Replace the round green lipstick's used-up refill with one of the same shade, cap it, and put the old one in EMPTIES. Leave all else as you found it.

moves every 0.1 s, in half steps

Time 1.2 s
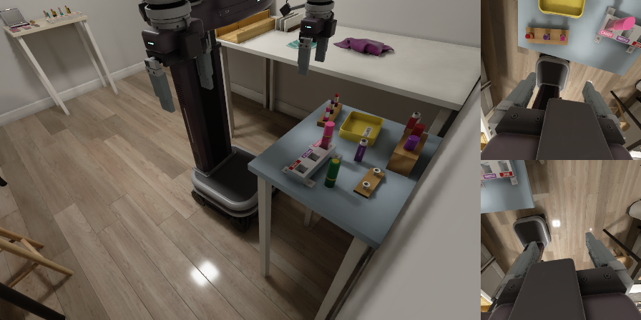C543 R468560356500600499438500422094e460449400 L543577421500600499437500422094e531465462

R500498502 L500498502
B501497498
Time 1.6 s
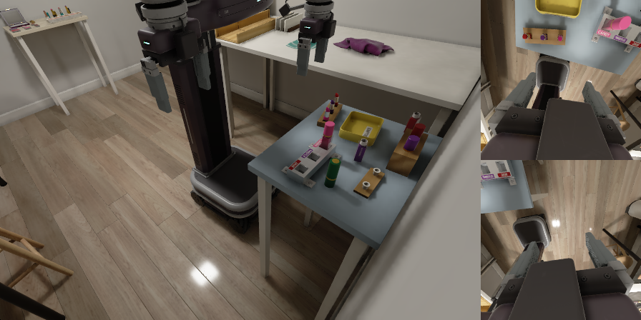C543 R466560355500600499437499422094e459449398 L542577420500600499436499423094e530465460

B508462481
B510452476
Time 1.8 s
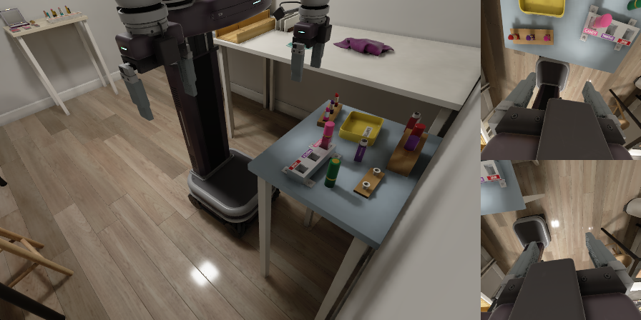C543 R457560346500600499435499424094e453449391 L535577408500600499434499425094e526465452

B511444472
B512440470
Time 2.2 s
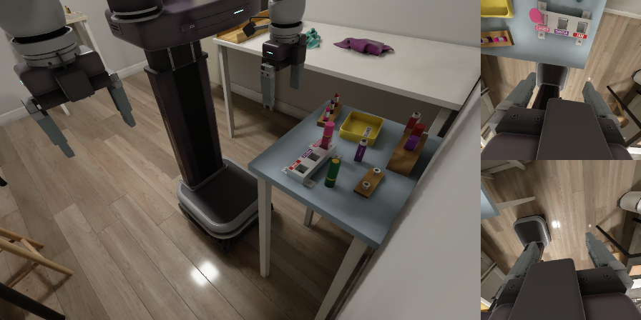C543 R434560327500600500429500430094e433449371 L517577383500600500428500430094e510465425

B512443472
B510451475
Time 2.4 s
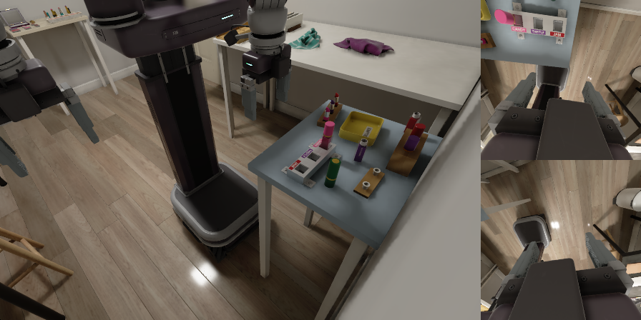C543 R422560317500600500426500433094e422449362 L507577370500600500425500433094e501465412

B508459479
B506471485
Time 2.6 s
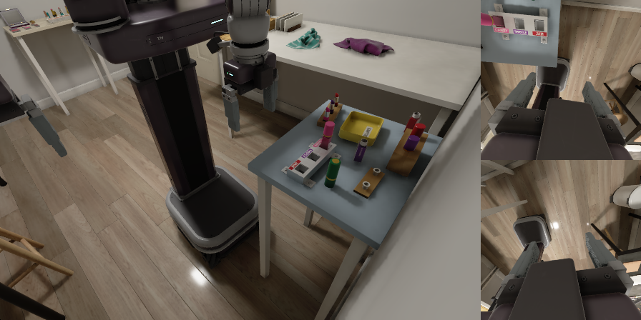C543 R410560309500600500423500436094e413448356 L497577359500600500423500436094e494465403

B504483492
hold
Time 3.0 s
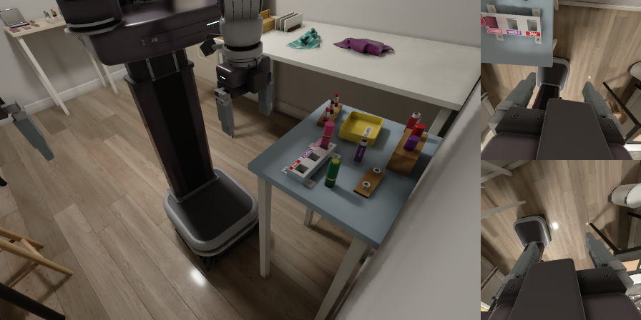C543 R408560308500600499423499436094e410448353 L495577357500600500422500437094e491465399

hold
hold
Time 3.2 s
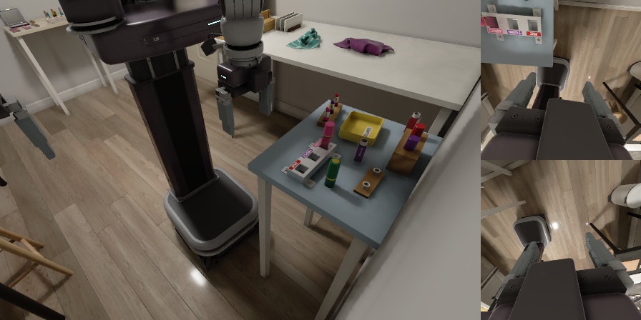C543 R408560308500600499423500436094e410449352 L495577357500600499422500437094e491465399

hold
hold
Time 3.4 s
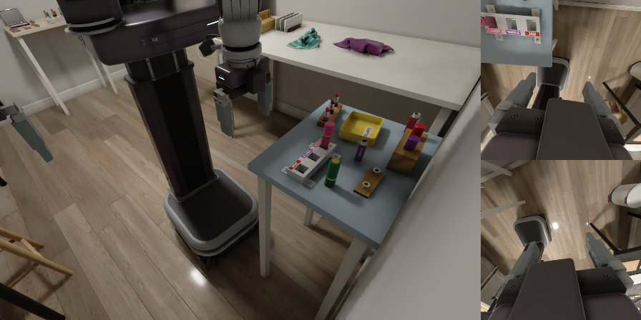C543 R407560308500600500423500436094e409449352 L494577356500600500422500437094e491465399

hold
R512502510498496498500 L508500504500504500500
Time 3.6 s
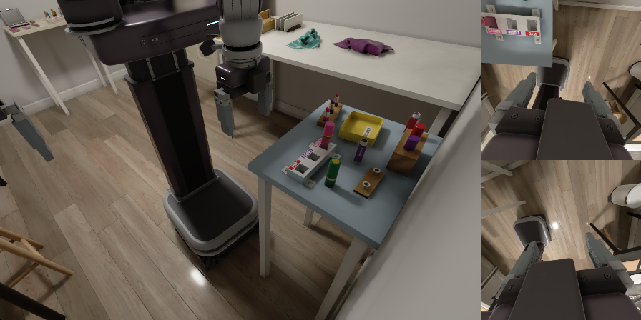C543 R408560308500600499423500436094e409449352 L495577356500600500422500437094e491465399

R524510516496488496496 L512504502498510500496
R545520527492478494500 L522508498498518498500
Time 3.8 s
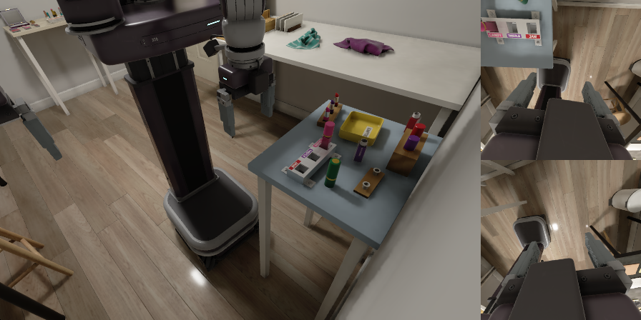C543 R411562310502600498427500432090e410449352 L496578356500600499419500441090e492465399

R563526537490472490494 L534510499498526498494
R573530543490468488500 L542512499496532498500
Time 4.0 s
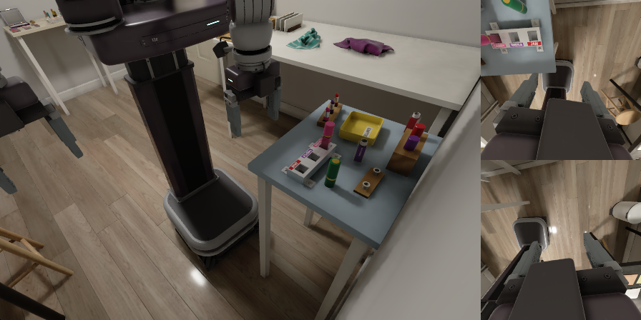C543 R418565314506600495435500424086e413449353 L500579356501600498414500450086e494466398

R575532546490466486496 L542514499496532498496
R575532548490466486500 L542516499496532498500
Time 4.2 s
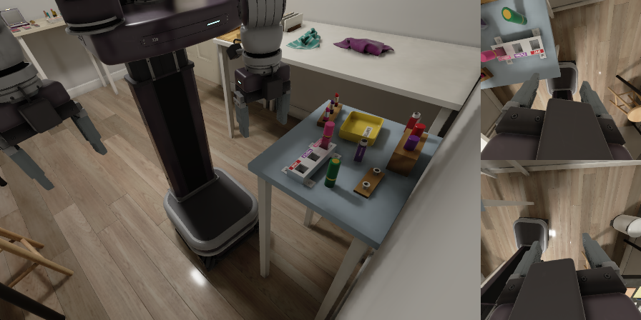C543 R426569318512599492445500417082e416450354 L505581355501600497408500460082e496468398

R573532547490466484497 L542514497496534498497
R575532548492464484500 L542514499496534498500
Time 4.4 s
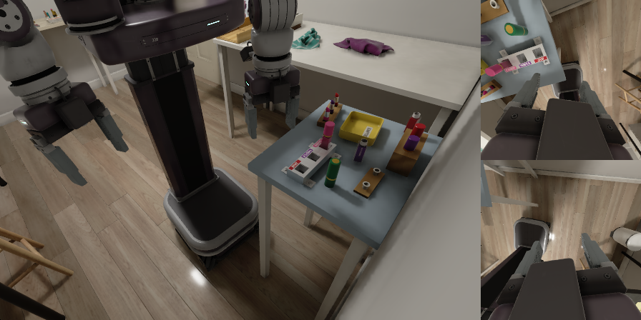C543 R434573323518598491455500411079e418452355 L509583355501600496404500472079e499469397

R577532548492464482496 L542514499496534500496
R579532550494464482500 L542514499496534500500
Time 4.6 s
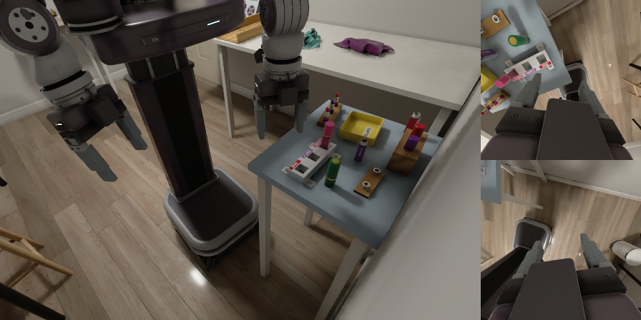C543 R442577328525597491467500405075e421456359 L514584354500600494401499485075e502471397

R577532550494466482497 L542514499494532500497
R577532548496466482500 L542516497494532498500
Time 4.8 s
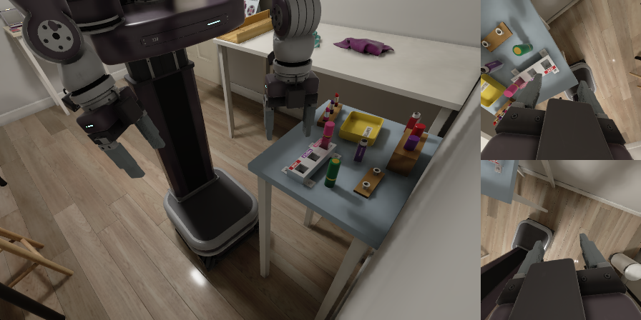C543 R450580333531595493479500402072e423461363 L518586354500600492400499496072e505472397

R577532550496464480496 L542514497496534498496
R577532550498464480500 L540514499496534500500
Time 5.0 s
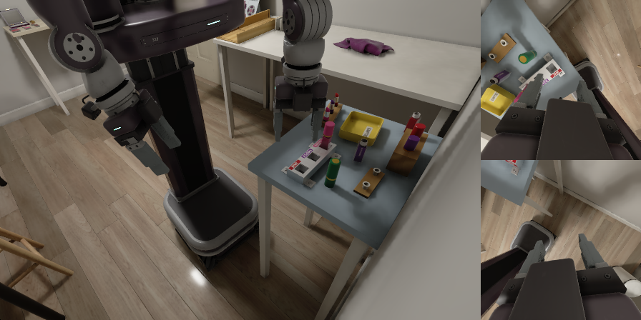C543 R458584338537593497492500400068e425466366 L523588353499600491400500509068e508474397

R577532550500464480497 L542514497496534500497
R577532552500466480500e532544497 L542516499496534500500
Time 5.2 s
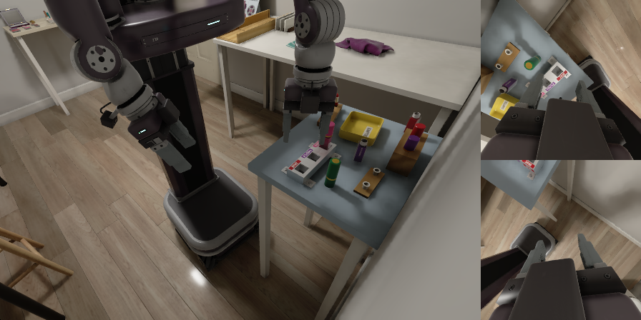C543 R466588343543590503505500400065e428471367 L527590353498599490402500522065e512477397

R577532552500466480496 L540514499496534502496
R575530550502466482500 L540514499496532502500
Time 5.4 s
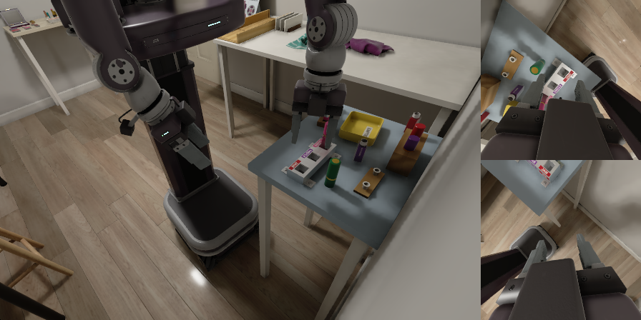C543 R472590347547588507514500401061e432476366 L530591353496599489405499530061e515479398

R575530552504464482497e542548489 L540514497496532500497e518514500
R575530554506464480500 L540516499496534500500
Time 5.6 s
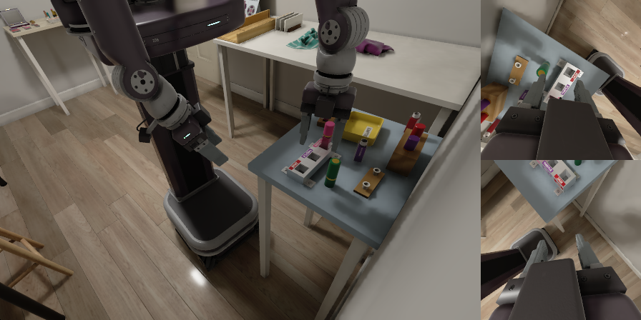C543 R482595353551584516530500405058e436481365 L536593352494599489410500544058e518482398

R575530552506466480496 L540516497496534502496
R575530552506466482500 L540516499496534504500
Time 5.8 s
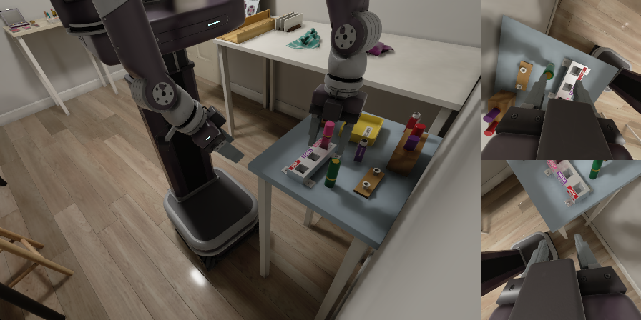C543 R490598359554581525542501409054e441487365 L540595352492599488417500555054e522485398

R573530551508466482497 L540514499496532502497
R569530551508466484500 L538512499496532502500
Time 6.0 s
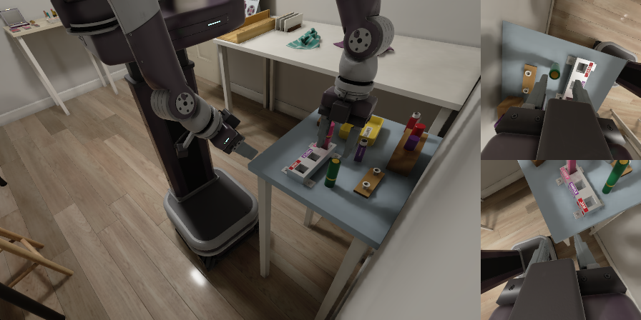C543 R498602364554577534553501415051e446493364 L545597351489599488424500565051e525488398

R565528549508468484500 L534512499496530502500
R549520537508476488500 L524508500498522500500
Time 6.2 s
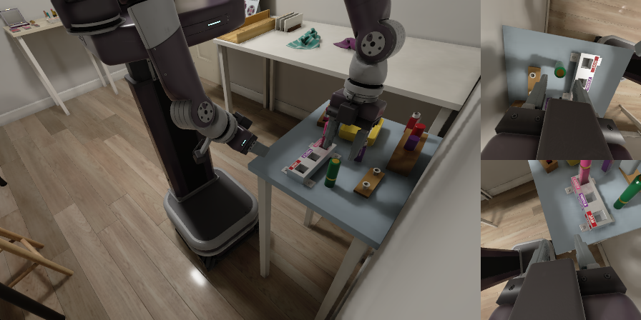C543 R504605369553573543562501422051e451499364 L548598351487598488431500573051e528492399

R532512525506484492500 L516504500498512500500
R514504512
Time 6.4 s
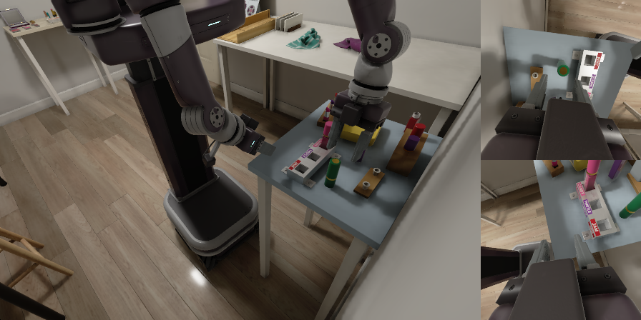C543 R507606371553571547566501425051e453502364 L550599351487598488434500575051e529494399

L500500502500502500500
L498498502
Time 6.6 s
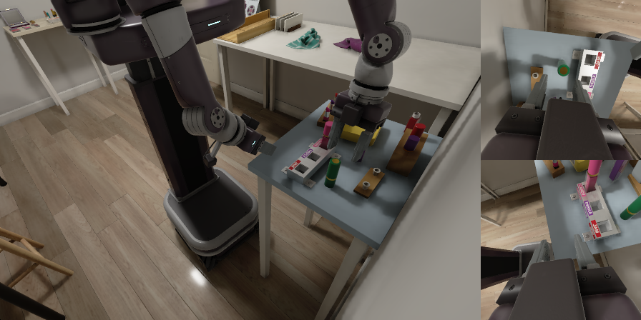C543 R507606371553571547566501425051e454503364 L550599351487598489434500575051e529494399

hold
hold
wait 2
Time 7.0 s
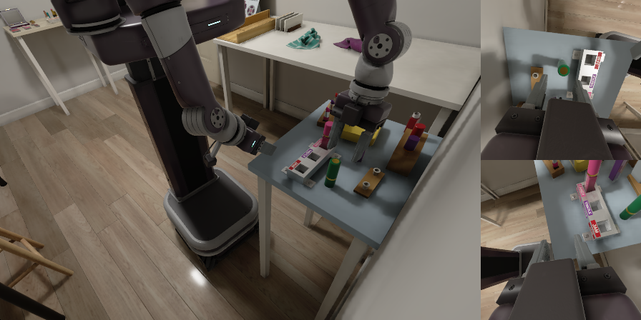C543 R507606371553571547566500425051e454503364 L550599351487598489434500575051e529494399

R498498502 L496496504
hold
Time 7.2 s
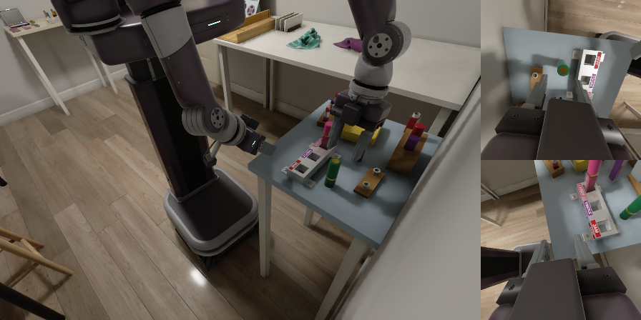C543 R507606371553571547566500425051e454503364 L549598351487598489434500575051e529494399

L498498502
hold
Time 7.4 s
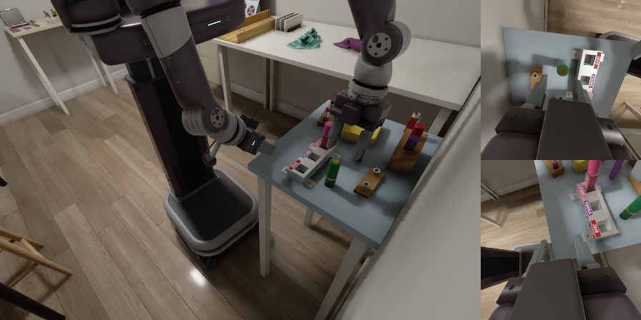C543 R507606371553571547566500425051e454503364 L549598351487598489434500575051e529494399

hold
hold
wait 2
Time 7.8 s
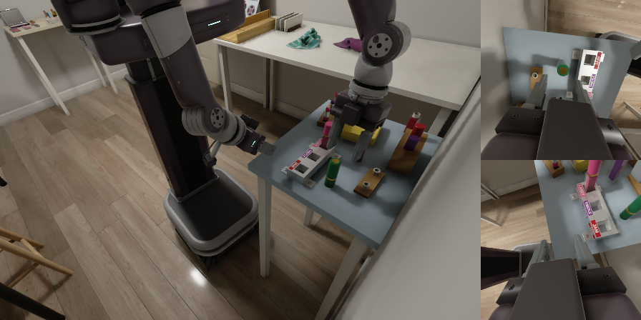C543 R507606371553571547566500425051e454503364 L549598351487598489434500575051e529494399

L490506496500500498494
L484514490500500498491
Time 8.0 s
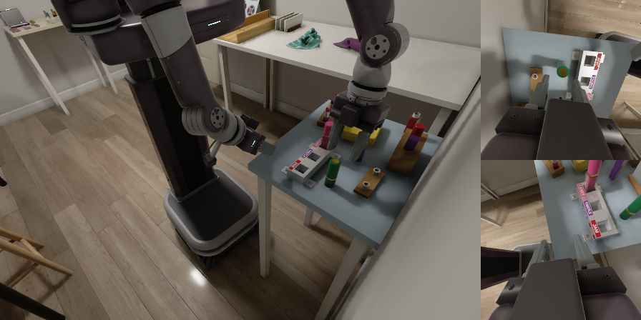C543 R507606371553571547566500425051e454503364 L549599351487598489434500575045e529494399

L480530488
L484538488498500500493
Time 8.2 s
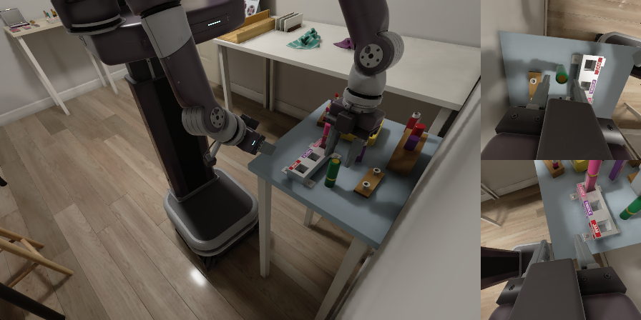C543 R507606371553571547566500425051e454503364 L547602349487599489434500575042e527497397

L490536494
L496522498
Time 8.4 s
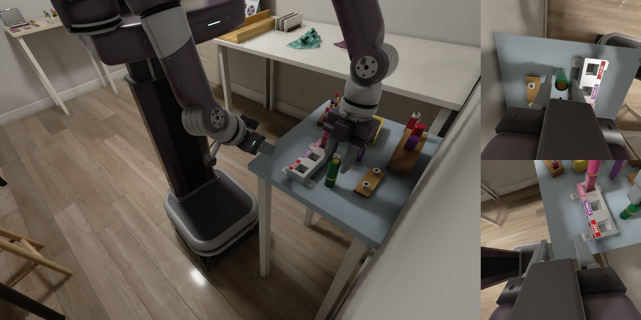C543 R507606371553571547566500425051e454503364 L546607348487598488434500575035e527501397

L498510500
L498502502
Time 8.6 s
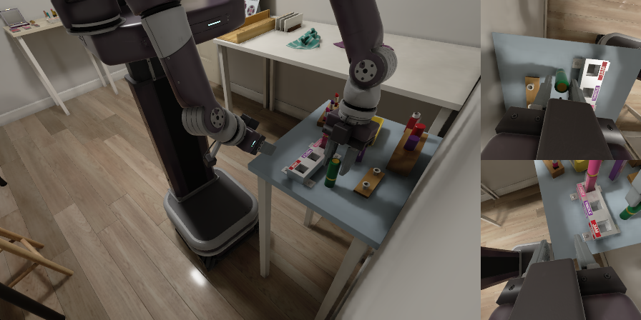C543 R507606371553571547566500425051e454503364 L546608348487598488434500575035e527502396

hold
hold
hold
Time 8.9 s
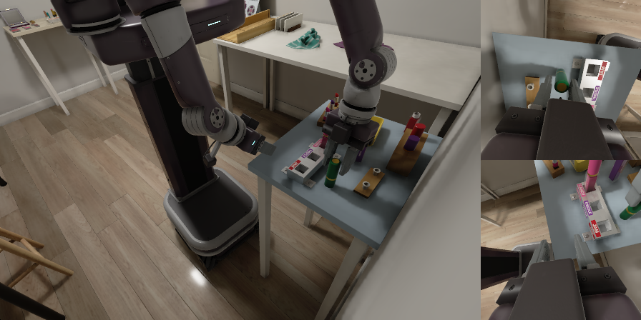C543 R507606371553571547566500425051e454503364 L546608348487598488434501575035e527502397

L498498502500500500465
hold
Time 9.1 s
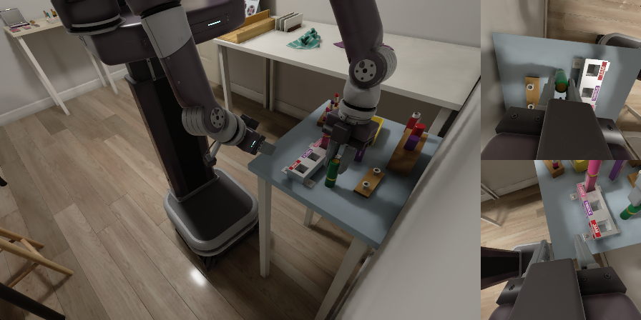C543 R507606371553571547566500425051e454503364 L546608348487598488434500575024e527502397

hold
hold
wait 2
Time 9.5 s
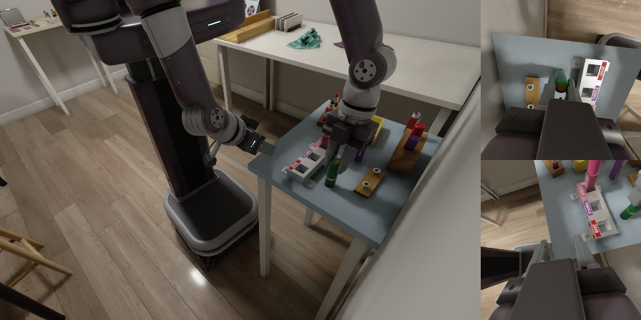C543 R507606371553571547566500425051e454503364 L546608348487598488434500575024e527502397

L498480502
L496462506
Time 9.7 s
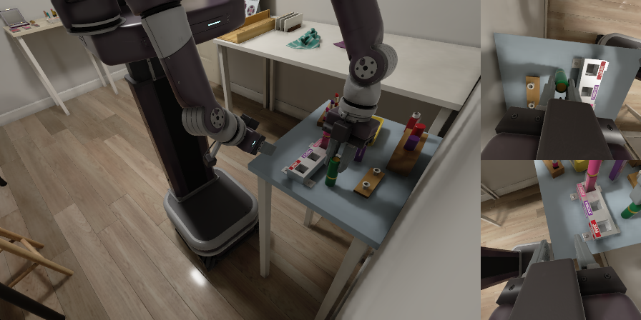C543 R507606371553571547566501425051e454503364 L546605348487598488434501575024e527501397

L482444522
L465436541
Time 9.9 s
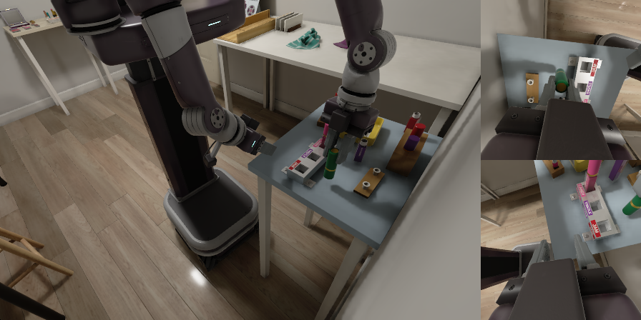C543 R507606371553571547566501425051e454503364 L543599351488598487434501575024e526494398

L447454565
L434480583
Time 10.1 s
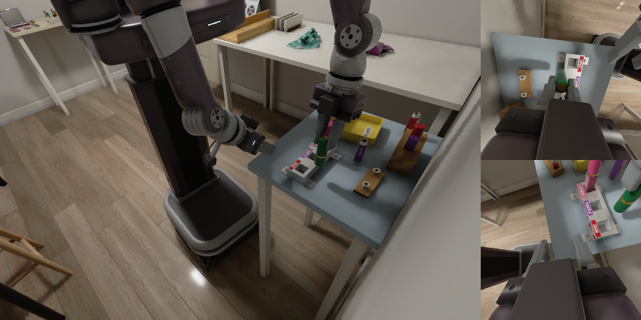C543 R507606371553571547566501425051e454503364 L537596358488598487434501575024e524485400

L428494591
R500498502 L428500591
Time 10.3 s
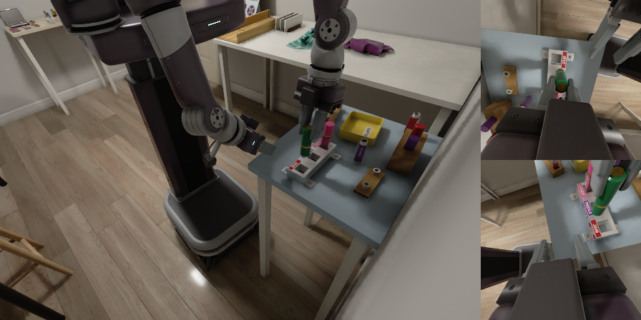C543 R507606371553571547566500425051e454503364 L532595365488598487434501575024e521479403

L428508589
L434518581
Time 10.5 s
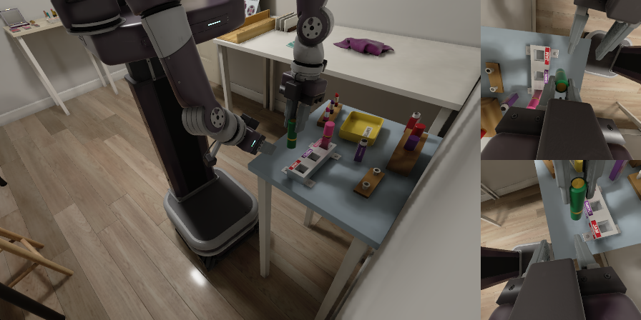C543 R507606371553571547566501425051e454503364 L523597376488598488434501575024e518476405

L455540557
L477556530
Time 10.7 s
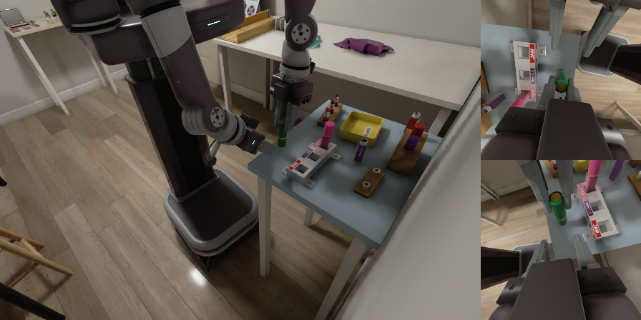C543 R507606371553571547566500425051e454503364 L519602381487598488434500575024e516478407

L492550512
L498534504
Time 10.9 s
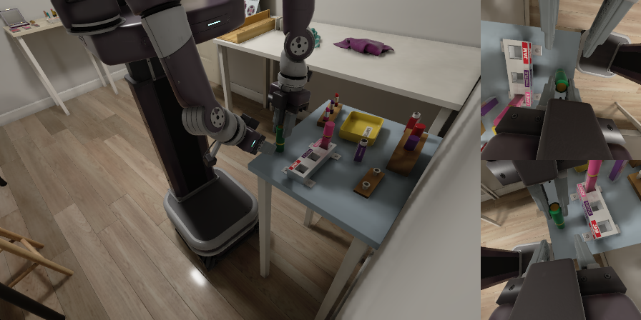C543 R507606371553571547566501425051e454503364 L519607382487598488434500575024e516483407

L498516502
hold
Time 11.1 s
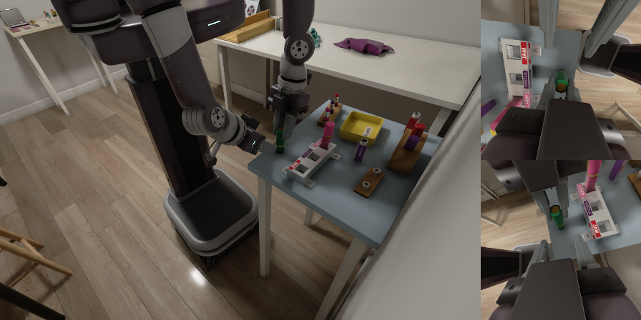C543 R507606371553571547566500425051e454503364 L519608382487598488434501575024e516485407

hold
hold
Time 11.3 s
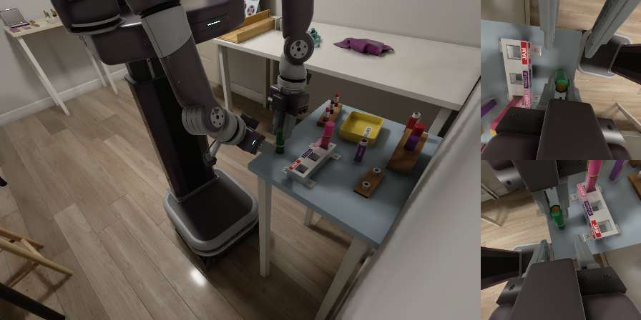C543 R507606371553571546566500425051e454503364 L519608382487598488434501575024e516485407

R506508506500500500497
R514520512498500498500
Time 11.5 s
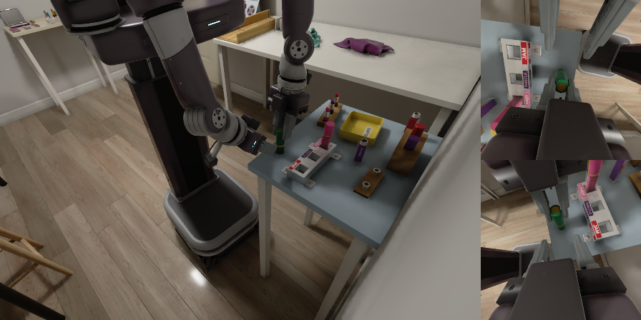C543 R508607372553571547566501425050e454504364 L519608382487598488434501575024e516485407

R526540525498500498495
R535552533500500500496
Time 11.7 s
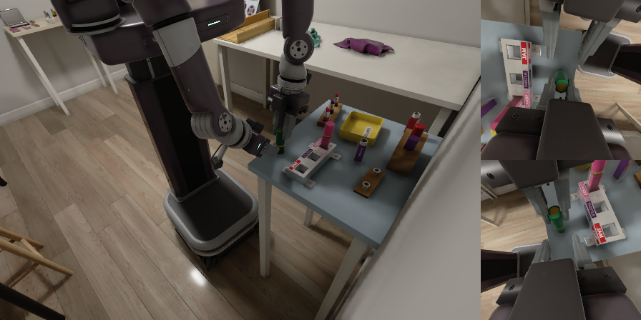C543 R511612375553571546566500425044e456508366 L519608382487598488434501575024e516485407

R543548537
R541536537500500498491
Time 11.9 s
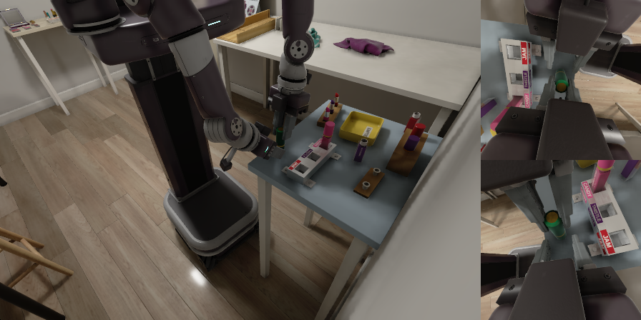C543 R516617379553571547566500425035e459513368 L519608382487598488434501575024e516485407

R531520531498500498500
R518506518
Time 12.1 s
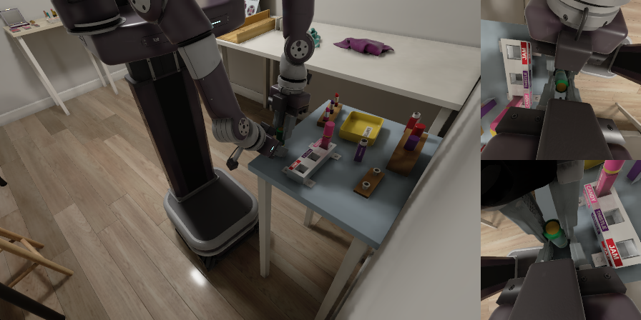C543 R519619382553571547566500425035e461517370 L519608382487598488434501575024e516485407

R508500508
hold
